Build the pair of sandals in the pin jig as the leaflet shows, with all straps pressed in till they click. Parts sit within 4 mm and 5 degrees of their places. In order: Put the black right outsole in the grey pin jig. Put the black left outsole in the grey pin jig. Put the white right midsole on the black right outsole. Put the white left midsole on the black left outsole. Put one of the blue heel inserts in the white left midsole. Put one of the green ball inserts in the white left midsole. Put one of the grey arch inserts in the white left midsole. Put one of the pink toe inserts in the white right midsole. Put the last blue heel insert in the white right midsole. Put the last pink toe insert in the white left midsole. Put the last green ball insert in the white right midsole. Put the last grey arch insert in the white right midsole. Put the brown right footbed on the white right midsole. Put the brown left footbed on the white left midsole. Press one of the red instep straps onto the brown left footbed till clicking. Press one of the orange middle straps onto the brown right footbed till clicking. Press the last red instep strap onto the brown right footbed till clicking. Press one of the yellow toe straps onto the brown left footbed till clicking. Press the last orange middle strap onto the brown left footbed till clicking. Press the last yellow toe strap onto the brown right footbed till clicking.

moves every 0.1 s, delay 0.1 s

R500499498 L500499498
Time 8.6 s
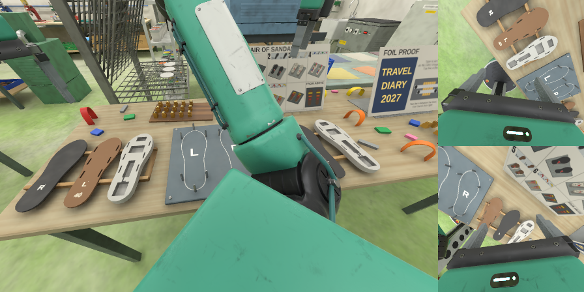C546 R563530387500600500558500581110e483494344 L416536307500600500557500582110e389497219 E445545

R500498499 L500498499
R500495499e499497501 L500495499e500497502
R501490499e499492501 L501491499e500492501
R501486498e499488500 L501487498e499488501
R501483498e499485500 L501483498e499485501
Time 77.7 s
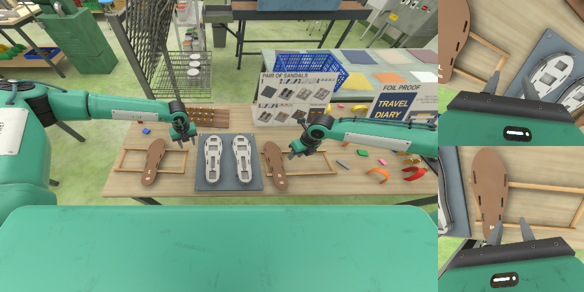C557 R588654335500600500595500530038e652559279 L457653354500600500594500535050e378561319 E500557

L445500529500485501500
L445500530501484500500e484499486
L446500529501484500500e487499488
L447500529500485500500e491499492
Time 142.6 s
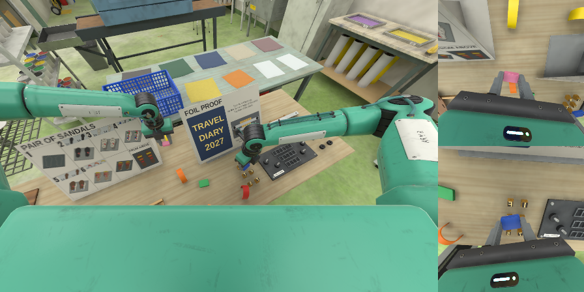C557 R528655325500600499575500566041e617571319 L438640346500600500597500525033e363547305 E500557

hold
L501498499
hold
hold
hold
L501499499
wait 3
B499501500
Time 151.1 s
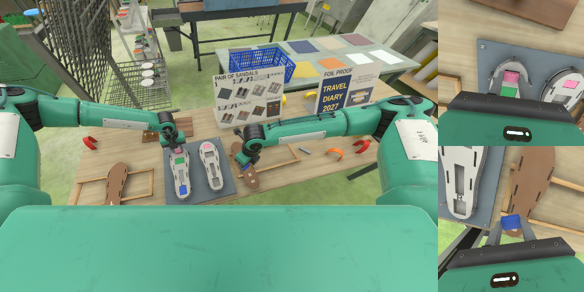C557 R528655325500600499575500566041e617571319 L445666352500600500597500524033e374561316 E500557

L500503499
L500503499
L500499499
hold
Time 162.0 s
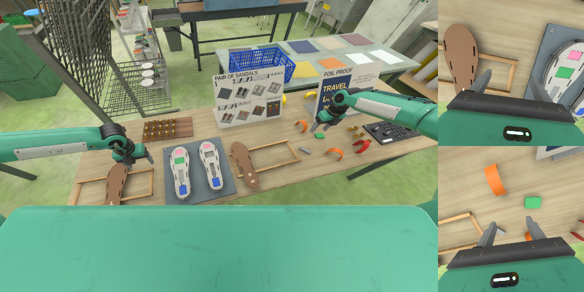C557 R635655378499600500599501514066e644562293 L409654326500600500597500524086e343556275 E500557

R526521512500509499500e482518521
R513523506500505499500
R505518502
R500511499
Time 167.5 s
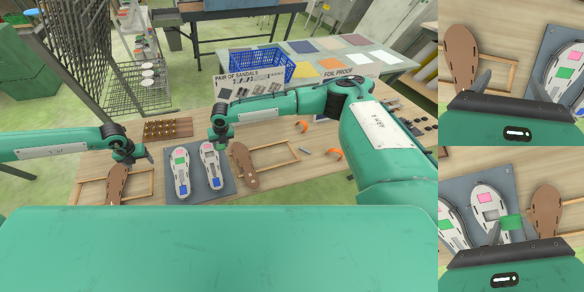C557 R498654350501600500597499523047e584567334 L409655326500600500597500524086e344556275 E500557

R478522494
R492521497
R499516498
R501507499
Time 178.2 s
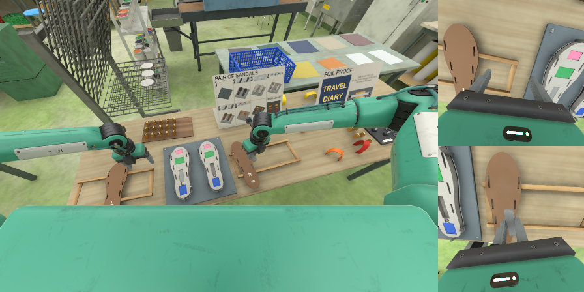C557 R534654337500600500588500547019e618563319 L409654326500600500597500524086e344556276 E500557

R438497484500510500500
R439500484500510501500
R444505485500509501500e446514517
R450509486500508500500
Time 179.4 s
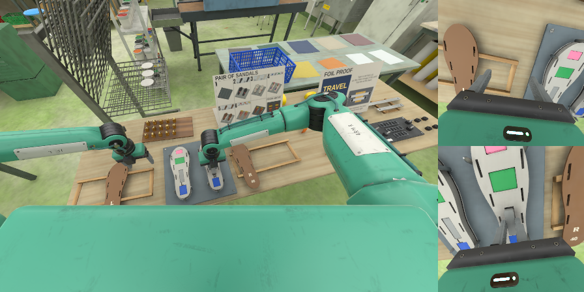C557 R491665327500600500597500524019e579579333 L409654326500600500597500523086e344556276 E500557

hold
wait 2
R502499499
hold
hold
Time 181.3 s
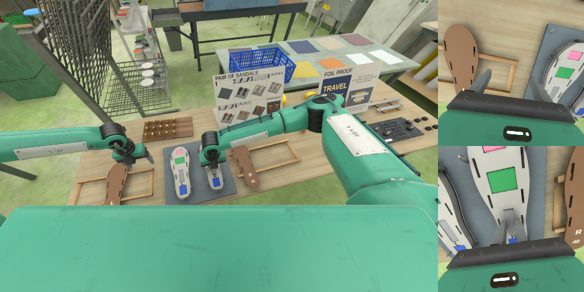C557 R491667327500600500597500525019e579580333 L409654326500600500597500524086e344556276 E500557

hold
hold
R501500499501500500510
R501500499501500500509
hold
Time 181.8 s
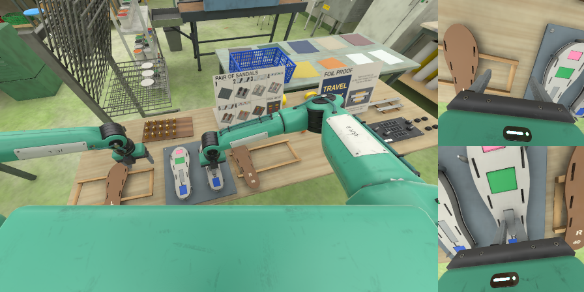C557 R492668327500600500597500525027e579581333 L409654326500600500597500524086e344556276 E500557

hold
R500494499
R500484499
R505475499e506483503
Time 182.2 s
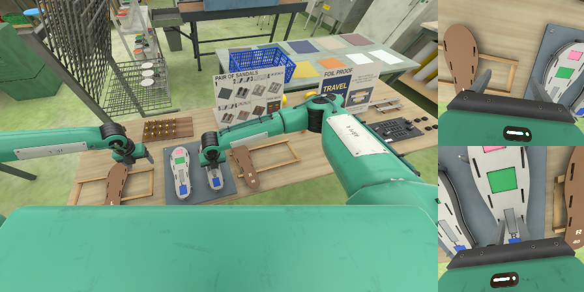C557 R491666327500600500597500525028e579580333 L409654326500600500597500524086e344556276 E500557

R513470499
R528471500500500500519
R546476501500499500500
R560483501500498500526e557482484
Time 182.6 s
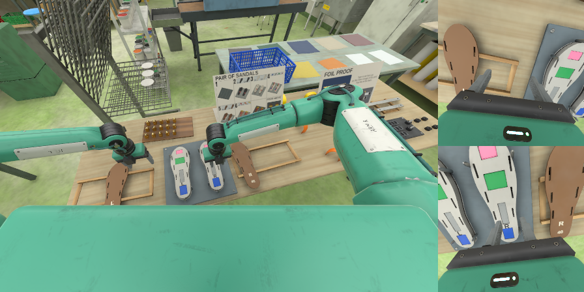C557 R499655327500600500597500525047e586573333 L409655326500600500597500524086e345556276 E500557

R565490501e559481479
R562498500500499500519
R556505500
R544513500499499499500
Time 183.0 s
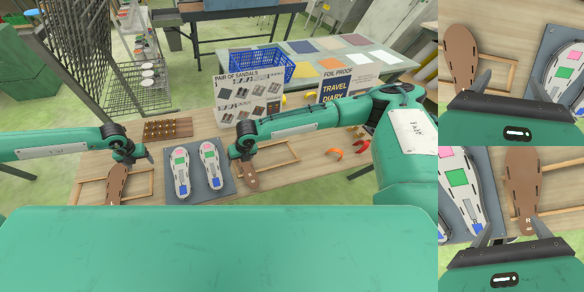C557 R525652328499600501596500527086e610566324 L409655326500600500597500523086e344556276 E500557

R529521500
R514523500500499500500
R505519500
R501511499e496504502
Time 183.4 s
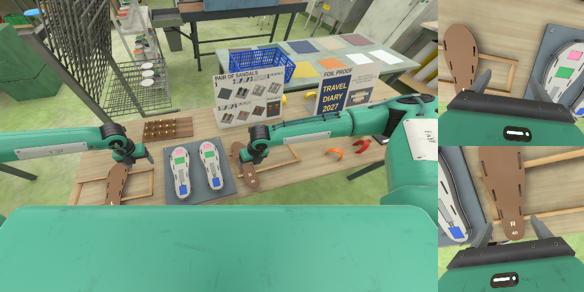C557 R535661328500600500596500528086e620569317 L409655326500600500597500524086e344556276 E500557

hold
hold
R501499499
hold
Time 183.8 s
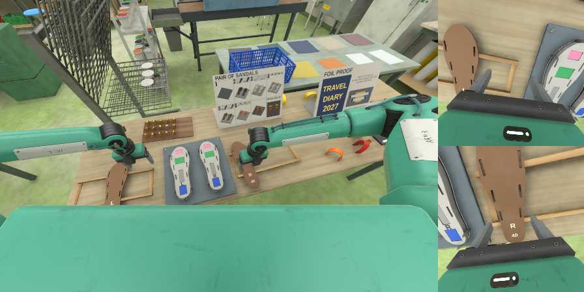C557 R535662328500600500596500528086e620569318 L409654326500600500597500524086e344556276 E500557

R501504499
R501511499
R501517498
R501520499500501500500
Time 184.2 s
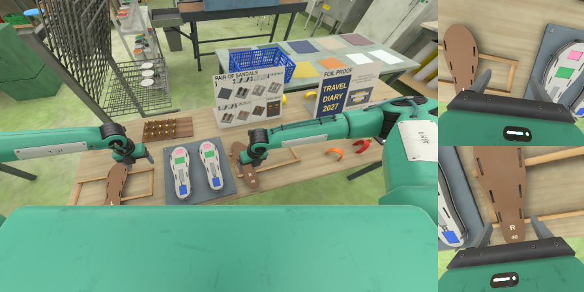C557 R535665328500600500596500528086e620571318 L409654326500600500597500524086e344556276 E500557

R501518498
R501512499
R500507499
hold
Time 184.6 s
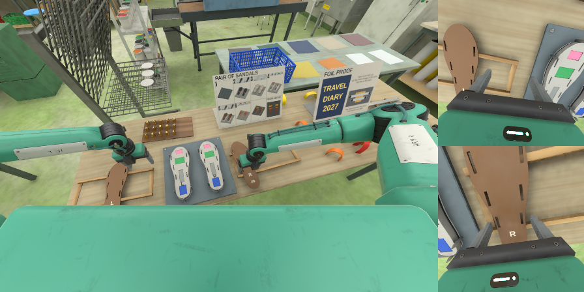C557 R536672328500600500596500527086e618575317 L409654326500600500597500524086e344556276 E500557

hold
R501499499501500500477
hold
R501499499500500500500
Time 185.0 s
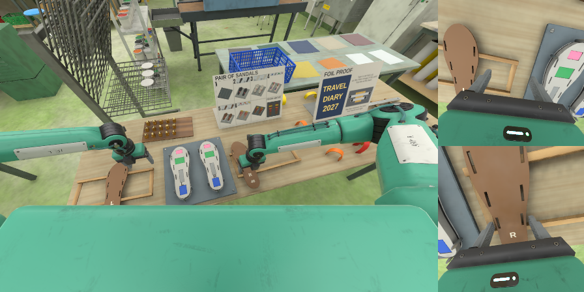C557 R535673328500600500596500527069e618576317 L409654326500600500597500524086e344556276 E500557

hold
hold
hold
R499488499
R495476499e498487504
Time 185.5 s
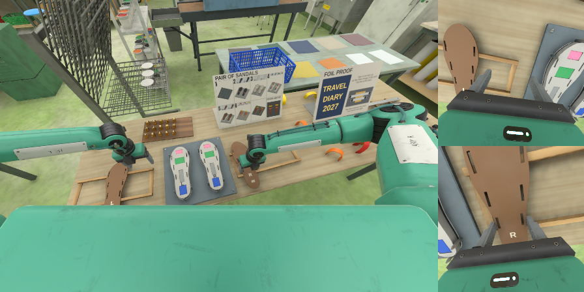C557 R535673328500600500596500527068e618576317 L409654326500600500597500524086e344556276 E500557

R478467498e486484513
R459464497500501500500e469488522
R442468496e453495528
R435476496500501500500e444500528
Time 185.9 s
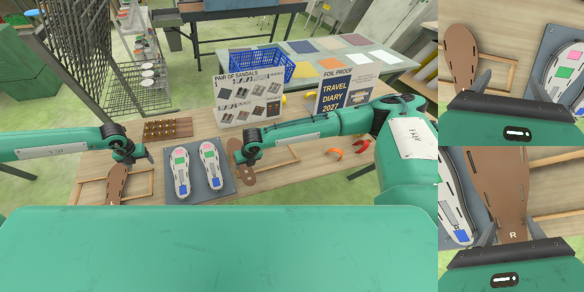C557 R526661328500600500596500527068e612571322 L409654327500600500597500523086e344556276 E500557

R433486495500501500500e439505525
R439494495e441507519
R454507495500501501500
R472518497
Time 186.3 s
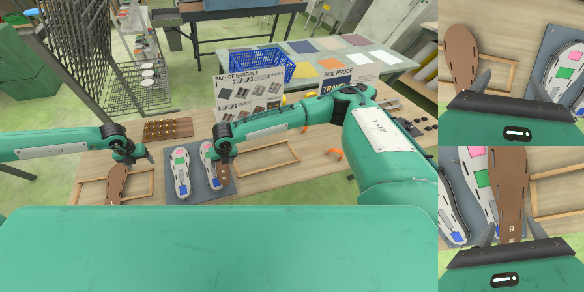C557 R500654326501600500597499525066e588572333 L409655326500600500597500524086e344556276 E500557

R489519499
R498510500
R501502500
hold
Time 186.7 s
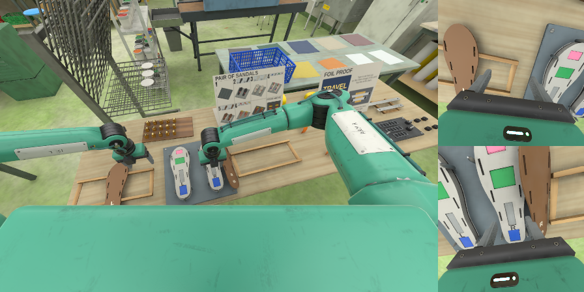C557 R492660325500600500597500524063e580577333 L409655326500600500597500524086e344556276 E500557

R501499499500500499477
R504500499502499494500
R508501499505499488463
R511502499507498481500
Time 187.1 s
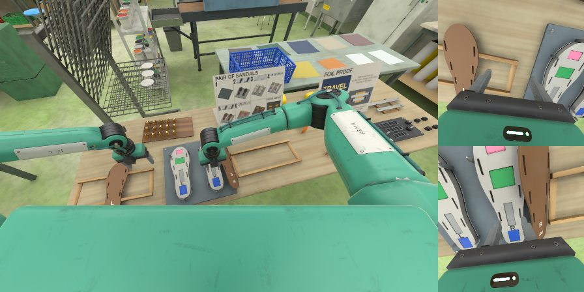C557 R492661326503600501597497525040e579576334 L409655326500600500597500523086e344556276 E500557

R514502499508498477500
R515502499509498475500
R516502499510498474500e452495501
R514502500510499476500e453499498
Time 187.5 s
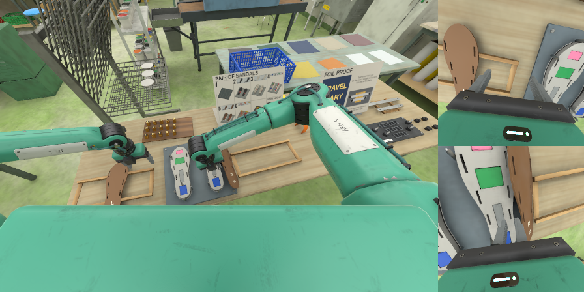C557 R498662326533593513590464525018e563574336 L409655326500600500597500524086e344556276 E500557

R513502500510499478500e458502496
R510502499507499483500
R507501499505500489500
R504500499502500495500
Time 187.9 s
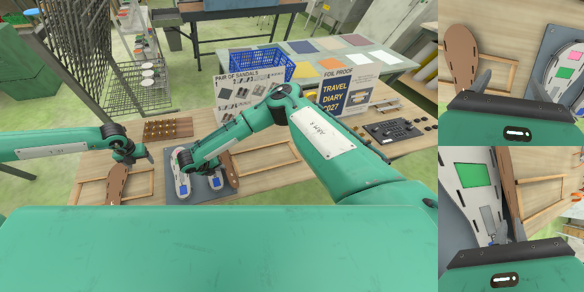C557 R503663326560576525574435520018e547574335 L410655326500600500597500524086e345556276 E500557

hold
hold
hold
hold
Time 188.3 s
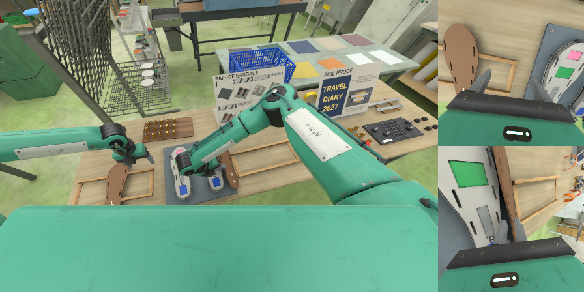C557 R503663326563573526571432519018e545575334 L409655326500600500597500523086e344556276 E500557

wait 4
R504501500
R507503501501501499500
R509505502
R510506502
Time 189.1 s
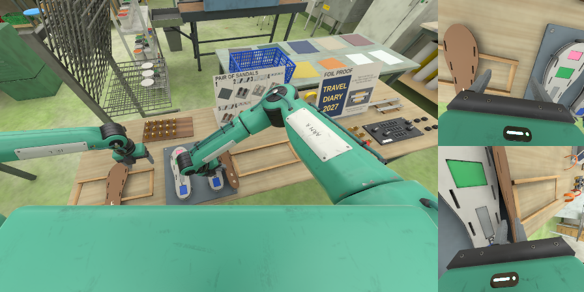C557 R505664326564573526571431518018e546575334 L409655326500600500597500524086e344556276 E500557

R509505502500500499500
R506503501501500498495
R503501500501500496500
R502499499502500495487
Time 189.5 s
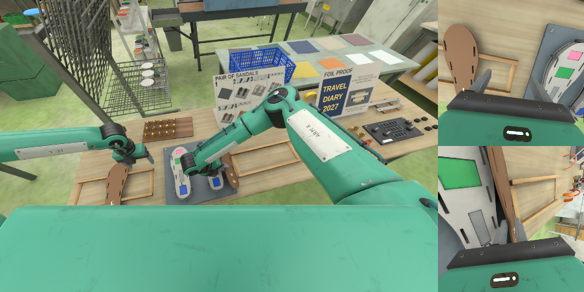C557 R508666327565571526569430517013e547576334 L409655326500600500597500524086e344556276 E500557

R502499499502500495500
R501499499501500497500
hold
R501499500
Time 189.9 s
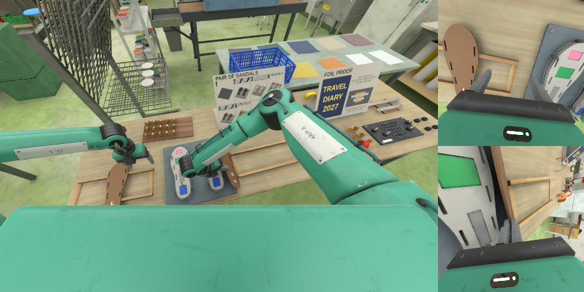C557 R508666327570566527564425516004e544577333 L409655326500600500597500524086e345556276 E500557

hold
hold
R501492499
R501484499
R503478499501500499500
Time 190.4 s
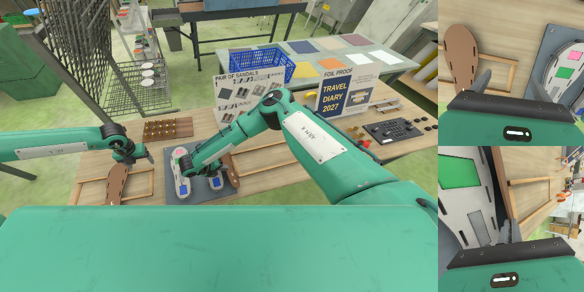C557 R508665327570566527565425516004e544577334 L409655326500600500597500523086e344556276 E500557

R508477500e505484504
R519482502501501498500e512483505
R530490503501502497500
R539497504501502495500
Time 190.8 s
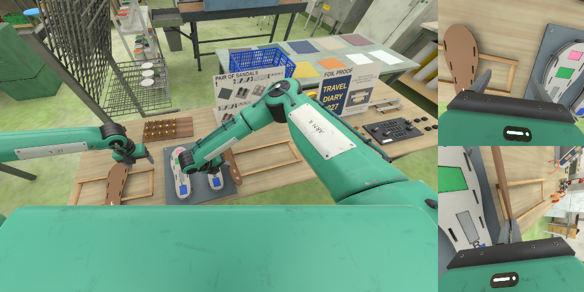C557 R512657328571565528564424515004e547570335 L410655326500600500597500524086e345556276 E500557

R543500505501502495500
R545501506501502495500
R544501506501502495500e526493502
R540503504501501495500e521494501
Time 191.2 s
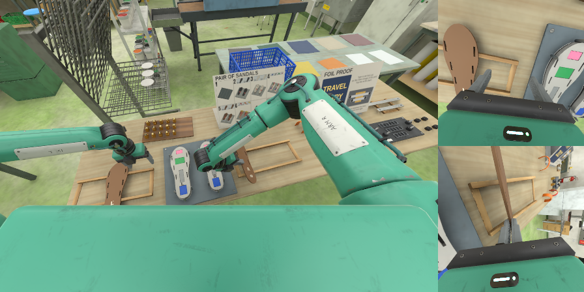C557 R529657331576560526559420512004e559568337 L409654326500600500597500523086e344556276 E500557

R535506504501501496500
R525512502501501497500
R516516501
R507513500
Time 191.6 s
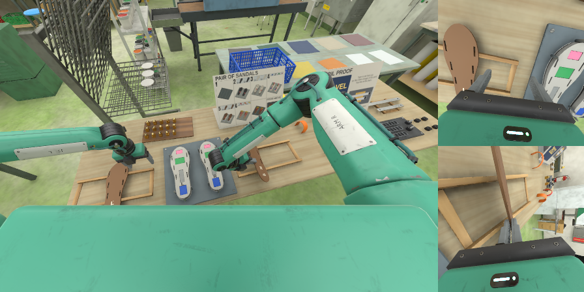C557 R543660333580555526554417510004e566568337 L409655326500600500597500524086e344556276 E500557

R503509500
hold
hold
hold
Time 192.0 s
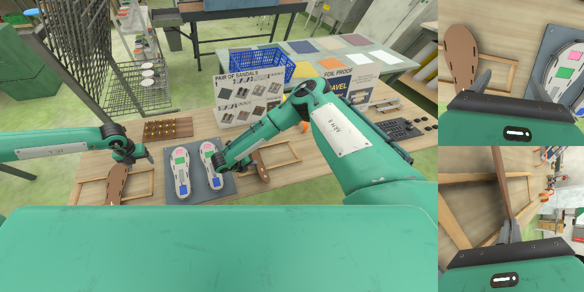C557 R545664333580554526554416510004e567571336 L409655326500600500597500524086e344556276 E500557

R500500499500500500510
R500500499500500500508
R501500499
hold
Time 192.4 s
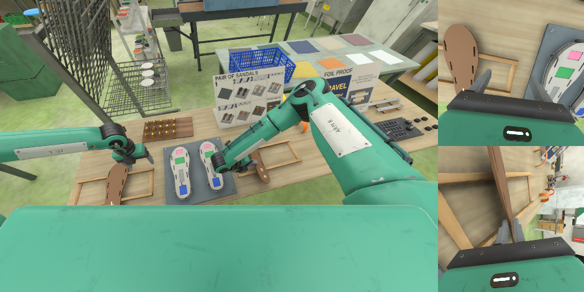C557 R544664333580554526554416510012e567571336 L409655326500600500597500524086e344556276 E500557

R501500499500500501510
R501500499499500502500
R500501499498499503514
R498504499497499505500
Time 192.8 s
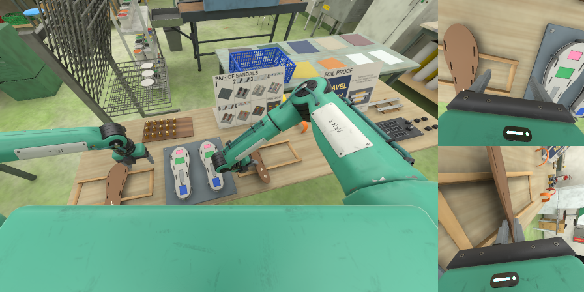C557 R545664333579556525555417511012e567571336 L409655326500600500597500524086e344556276 E500557

R497507499496499507515
R496509498496499509500
R497509498496499509500
R497508498496500509500
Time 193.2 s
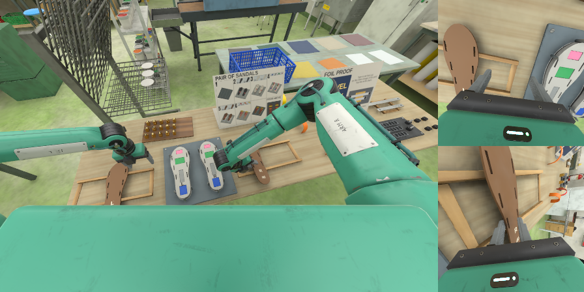C557 R543668332572565523563424517028e571571336 L409655326500600500597500523086e344556276 E500557

R497506499496500509500e511497499
R496502498496500508500
R495495498497500508500
R495489497498500508500
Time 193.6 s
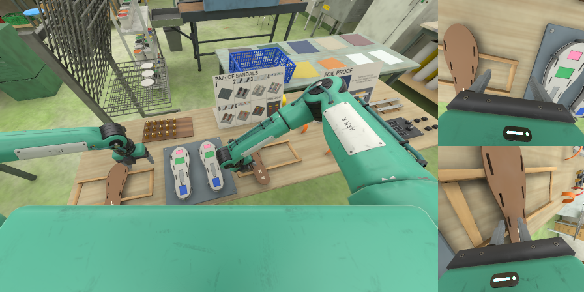C557 R541670332564575519572434521028e576570335 L409655326500600500597500524086e344556276 E500557

R495483497497500509507
R495479497496500512500
R499481498495500517518
R507488500494500521500e553484485
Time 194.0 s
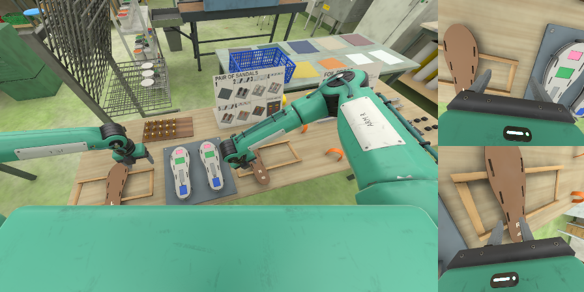C557 R538663331551585515581447524046e584564335 L409655326500600500597500524086e344556276 E500557

R514495501494500523516e560488478
R517498501494500523500
R516500501494500522517
R514503501494500520500
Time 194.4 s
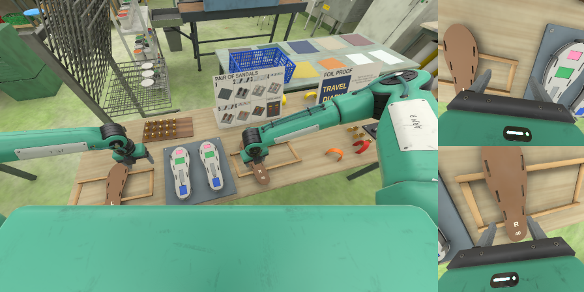C557 R543661332521598507593478528079e608559326 L409655326500600500597500523086e344556276 E500557

R511504501495500516500
R507504501497500511500
R503502500499500506500
hold
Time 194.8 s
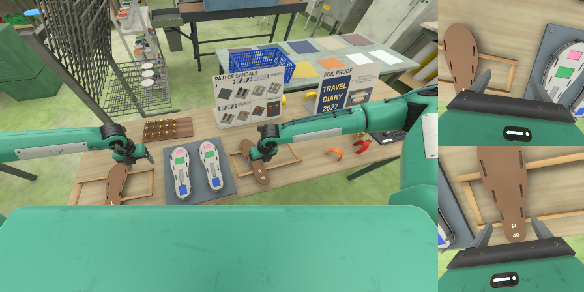C557 R547663333501600500596499529086e624560315 L409655326500600500597500524086e344556276 E500557

R501500499
hold
hold
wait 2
R500499498
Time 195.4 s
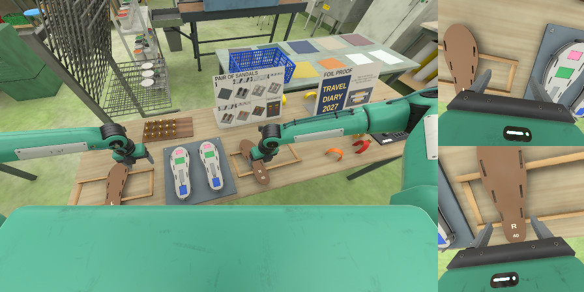C557 R547663333500600500596500529086e626561314 L409655326500600500597500524086e344556276 E500557

hold
R500500499
hold
hold
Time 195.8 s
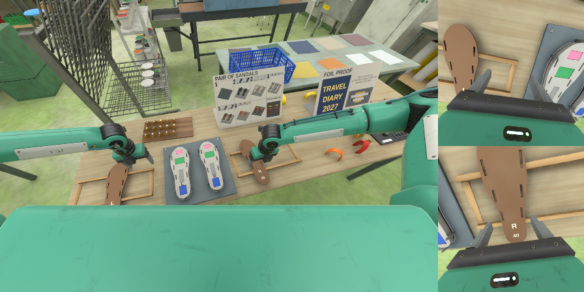C557 R547663333500600500596500529086e626561314 L409655326500600500597500523086e344556276 E500557

R502506499
R503514499
R503520499e494509504
R502520500e494509504
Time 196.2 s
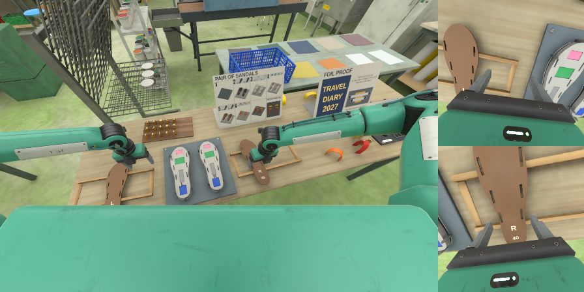C557 R548667332500600500596500529086e626563314 L409655326500600500597500524086e344556276 E500557

R501515500
R500510499
hold
R501501499
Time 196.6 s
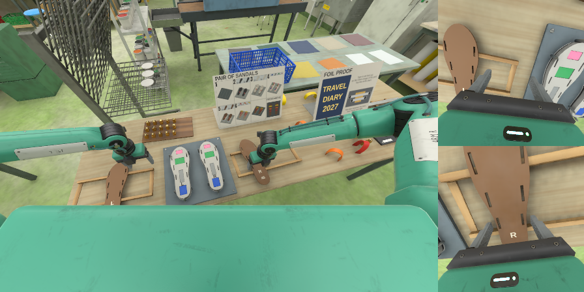C557 R548673333500600500596500529086e624566315 L409655326500600500597500524086e344556276 E500557

hold
R501499499500500500475
hold
hold
hold
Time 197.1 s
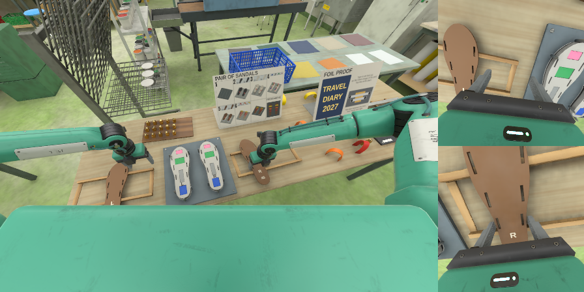C557 R548673333500600500596500529068e624566315 L409655326500600500597500524086e344556276 E500557

hold
hold
R499489499500500500504
R495478498
R479470496
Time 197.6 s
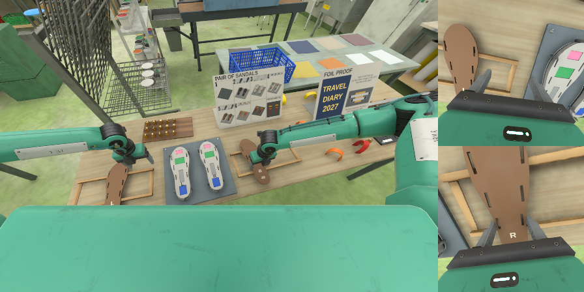C557 R548670333500600500596500529068e624565315 L409655326500600500597500523086e344556276 E500557

R462468494e476489519
R445471493500501500500e461492528
R435477491500502500500e448497532
R431483490e441503531
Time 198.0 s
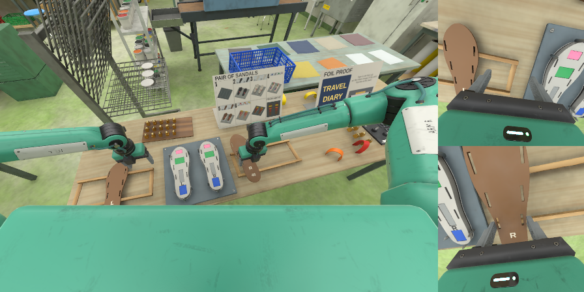C557 R530658330500600500596500528068e615561322 L409655327500600500597500524086e344556276 E500557

R431487490500501500500e439506527
R435493491500502501500e440509521
R441499491e445512515
R457510493500501501500e457514509
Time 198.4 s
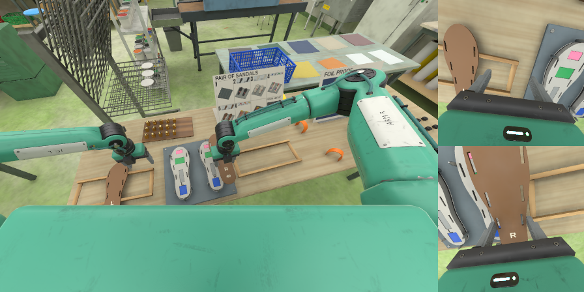C557 R502654327501600500597499525068e590562333 L409654326500600500597500524086e344556276 E500557

R474518496e471516504
R489520498
R498516499
R501509499
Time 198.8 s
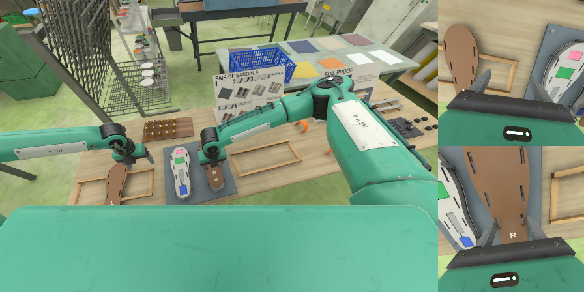C557 R492661325500600500597500525068e577568335 L409654326500600500597500524086e344556276 E500557

hold
R501499499
hold
hold
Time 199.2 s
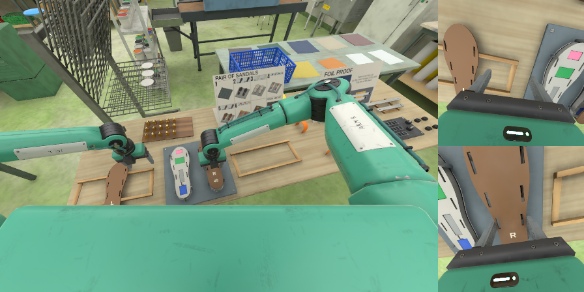C557 R492663325500600500597500525068e577570335 L409654326500600500597500523086e344556276 E500557

hold
hold
hold
R501498500
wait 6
R501501499
